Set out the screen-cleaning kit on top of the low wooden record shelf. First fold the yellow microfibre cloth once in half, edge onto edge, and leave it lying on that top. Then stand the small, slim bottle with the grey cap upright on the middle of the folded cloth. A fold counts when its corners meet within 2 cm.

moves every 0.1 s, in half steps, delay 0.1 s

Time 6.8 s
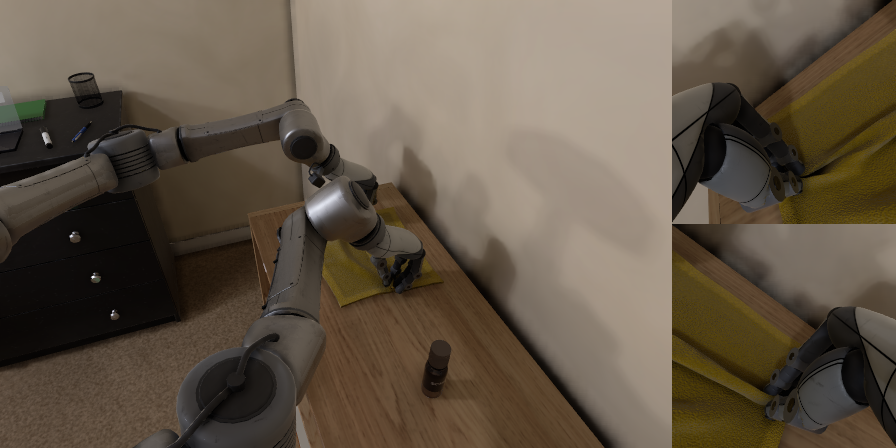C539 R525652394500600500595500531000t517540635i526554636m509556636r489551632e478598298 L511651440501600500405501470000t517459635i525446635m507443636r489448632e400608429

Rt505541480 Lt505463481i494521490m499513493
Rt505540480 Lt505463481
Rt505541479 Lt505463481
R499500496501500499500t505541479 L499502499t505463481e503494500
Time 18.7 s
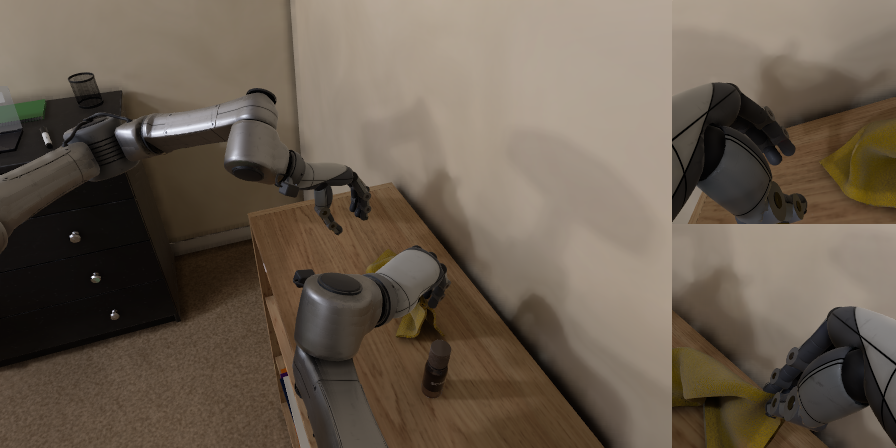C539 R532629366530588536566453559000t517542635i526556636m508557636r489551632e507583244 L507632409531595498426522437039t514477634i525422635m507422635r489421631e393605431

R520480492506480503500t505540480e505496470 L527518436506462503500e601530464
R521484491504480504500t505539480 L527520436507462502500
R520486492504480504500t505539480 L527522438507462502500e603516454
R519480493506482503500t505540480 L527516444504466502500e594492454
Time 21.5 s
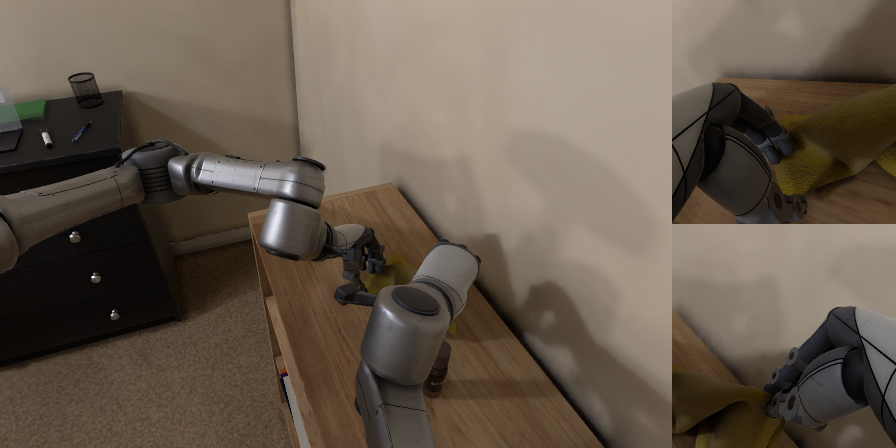C539 R538624364518587545555453569000t517542635i526556636m508557636r489551632e508581235 L514647390531595494456509410039t514477634i525422635m507422635r489421631e416610421

Rt505540480
Rt505540480 L500504497
Rt505539480 L502508496499502499500
Rt505539480 L502508496
Rt505539480 L500506497
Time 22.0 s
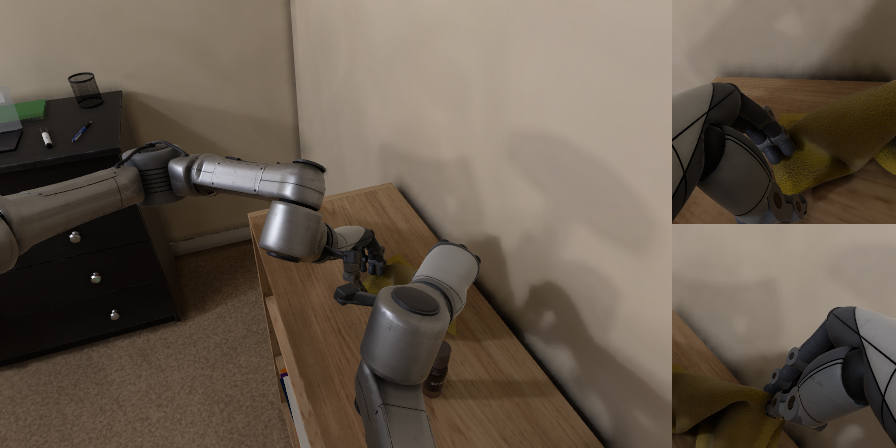C539 R538624364518587545555453569000t517542635i526556636m508557636r489551632e508581235 L515649390532595493456508411039t514477634i525422635m507422635r489421631e416611421

Rt505540480 L500506497
Rt505540480
Rt505539480 L499502499
Rt505539480
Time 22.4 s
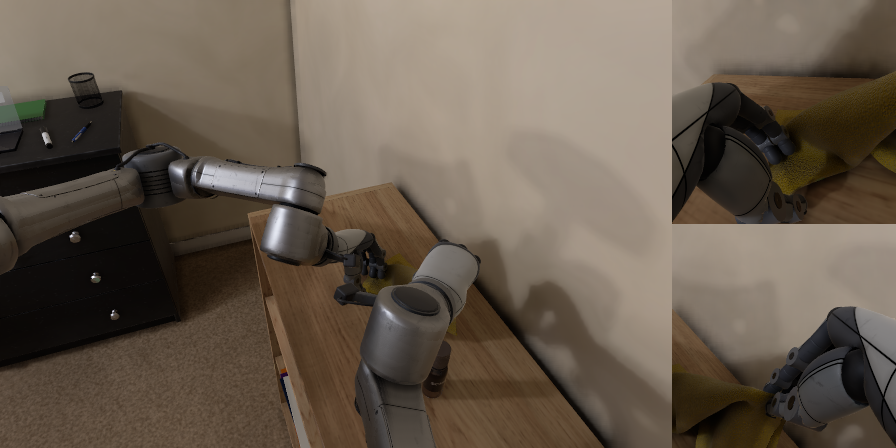C539 R538624364518587545555453569000t517542635i526556636m508557636r489551632e508581235 L515650390532595493456508411039t514477634i525422635m507422635r489421631e416612421

Rt505539480 L499500499
Rt505540480
Rt505540480 L500500497
Rt505539480 L500502497
Rt505539480
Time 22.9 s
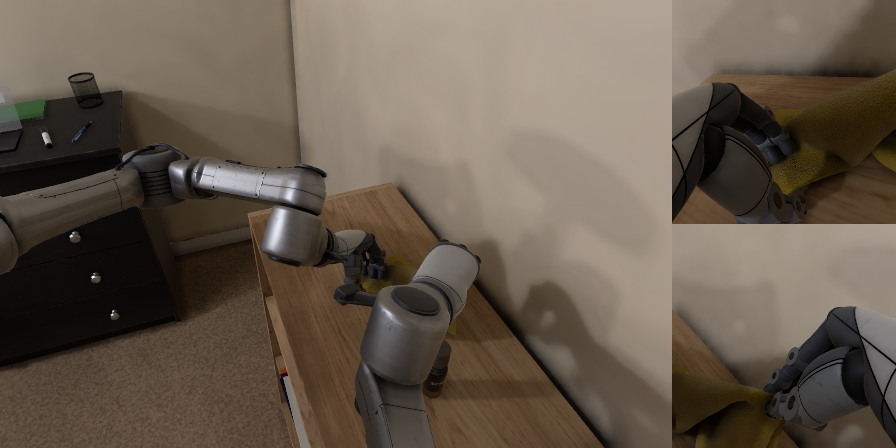C539 R538624364518587545555453569000t517542635i526556636m508557636r489551632e508581235 L515651390532595493456508411039t514477634i525422635m507422635r489421631e416612421

Rt505539480
Rt505540480
Rt505540480
Rt505539480
Rt505539480 L500500497
Rt505539480 L500502497
Rt505540480
Rt505540480
Rt505539480 L500502497
Rt505539480
Rt505539480
Rt505540480
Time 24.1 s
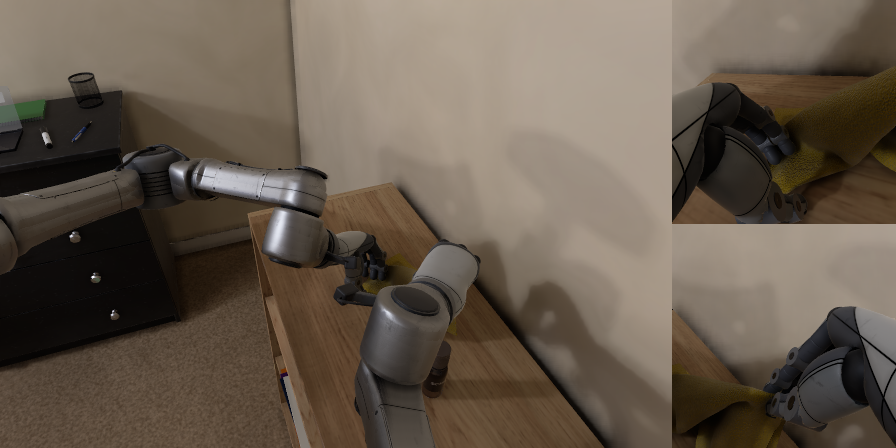C539 R538624364518587545555453569000t517542635i526556636m508557636r489551632e508581235 L515651390532595493455508411039t514477634i525422635m507422635r489422631e416612421

Rt505540480
Rt505539480
Rt505539480 Lt500499500i500501500m500501500r500501500
Rt505539480 Lt501495500i500504500m500504500r500505500
Rt505540480 Li500505500m500505500
Rt505540480 Lt501495500i500505500m500505500r500505500
Rt505539480 Lt501496500i500505500m500505500r500505500
Rt505539480 L497502497t501496500i500505500m500505500r500505500
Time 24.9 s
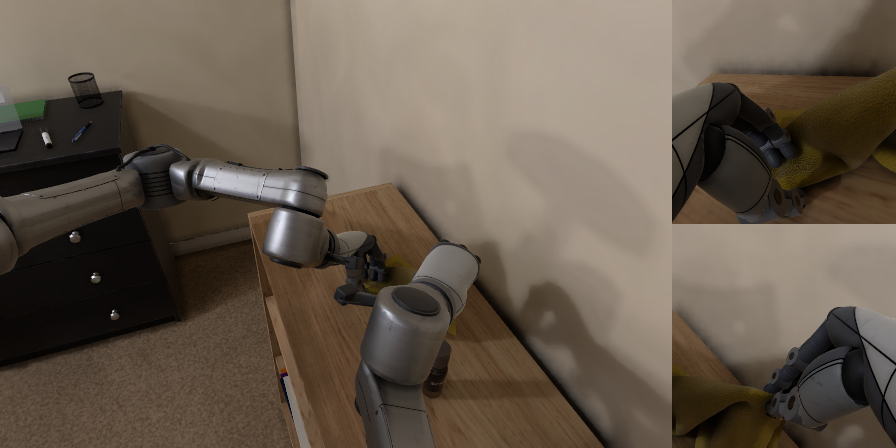C539 R538624364518587545555453569000t517542635i526556636m508557636r489551632e508581235 L515651390532595493456509411028t515471634i525428635m507427635r489427631e416612421

Rt505539480 Lt501496500i500505500m500505500r500505500
Rt505540480 L499504496t501496500i500505500m500505500r500505500
Rt505540480 Lt501496500i500505500m500505500r500506500
Rt505539480 Lt501496500i500505500m500505500r500506500
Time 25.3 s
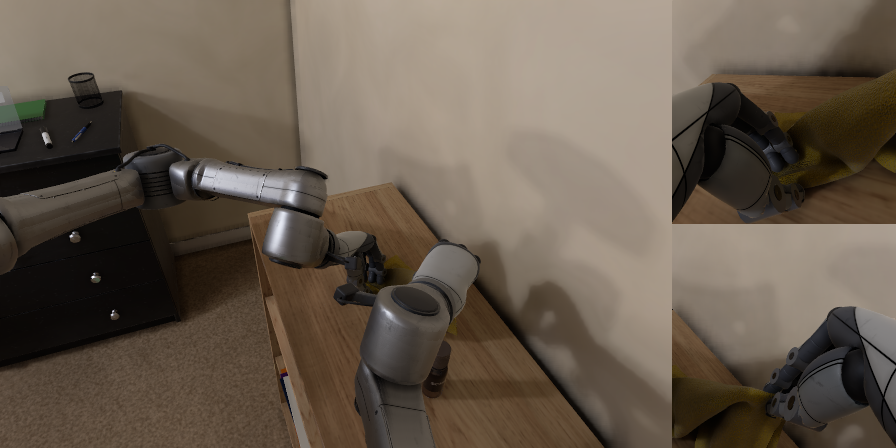C539 R538624364518587545555453569000t517542635i526556636m508557636r489551632e508581235 L515651390532595494456509411017t516466634i525434636m507433635r489432632e416612421

Rt505539480 Lt501496500i500505500m500505500r500506500
Rt505539480 Lt501496500i500506500m500505500r500506499
Rt505540480 Lt501496500i500506500m500505500r500507499
Rt505540480 L497504497t501496500i500506500m500505500r499506499
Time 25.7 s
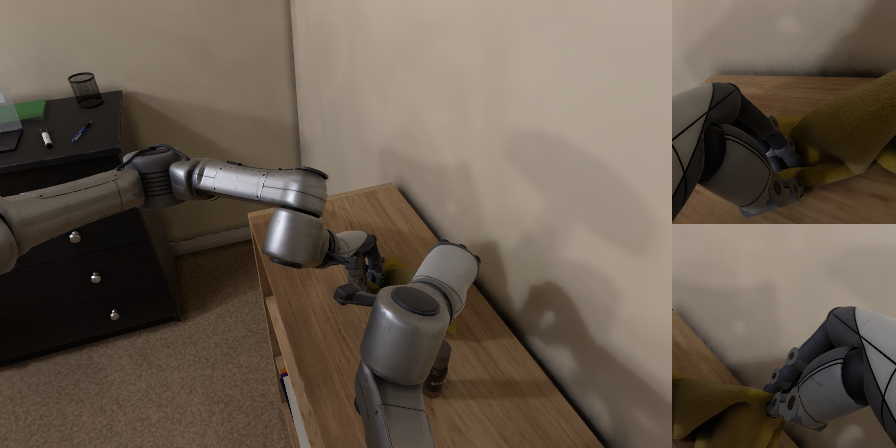C539 R538624364518587545555453569000t517542635i526556636m508557636r489551632e508581235 L515651390532595494455509411007t516462634i525440636m507438635r489437631e416612421

Rt505539480 Lt501495500i500507499m500505500r499505500
Rt505539480 Lt501494500i500507499m499501500r500505500
Rt505539480 Lt501493500i499507499r500505500
Rt505540480 Lt501492498i498505498m499503499r500506500
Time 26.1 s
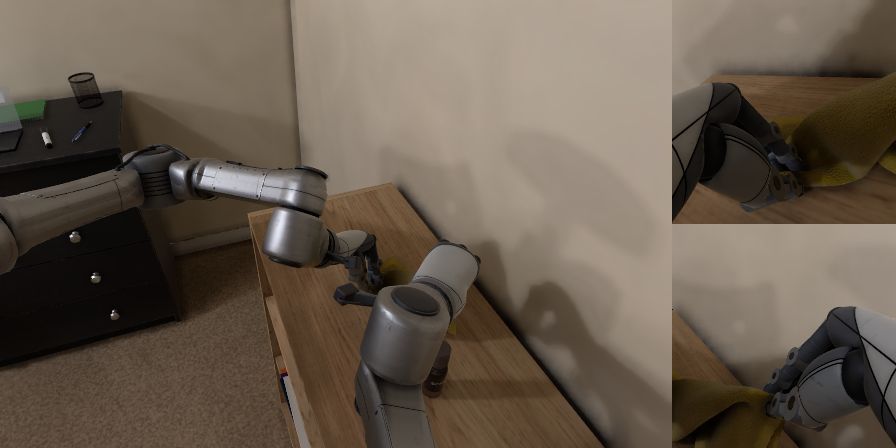C539 R538624364518587545555453569000t517542635i526556636m508557636r489551632e508581235 L515651390532595494455509411004t516461636i526444636m506439635r489443631e416612421

Rt505540480 Lt503478491i496513495m500508497r500505500
Rt505539480 Lt504465483i494520491m500512495
Rt505539480 Lt505460480i494523489m499513494
Rt505539480 Lt505461481m499512495
